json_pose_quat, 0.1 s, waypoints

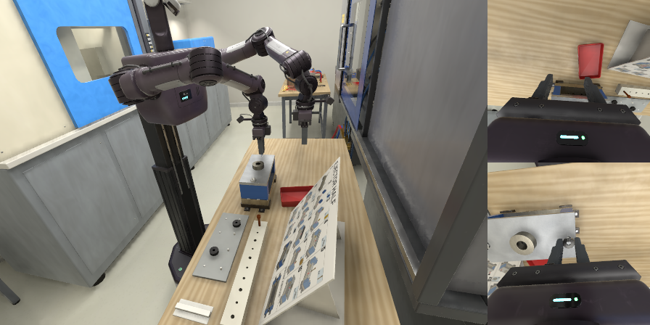R 398 100 160, 0 0 -100, -24 97 0, 22. L 589 106 238, 0 0 -100, 25 -97 0, 62. Base. Camera 806 -739 624, -45 75 -49, 88 47 -10
{"right": {"position": [0.398, 0.100, 0.160], "rotation": [0.001, -0.122, 0.993, -0.001], "gripper": 0.022}, "left": {"position": [0.589, 0.106, 0.238], "rotation": [0.001, 0.992, 0.124, 0.002], "gripper": 0.062}, "base": [0.000, 0.000, 0.000]}

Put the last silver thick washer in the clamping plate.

{"right": {"position": [0.398, 0.100, 0.154], "rotation": [0.002, -0.122, 0.993, -0.001], "gripper": 0.000}, "left": {"rotation": [0.000, 0.992, 0.124, 0.004]}}
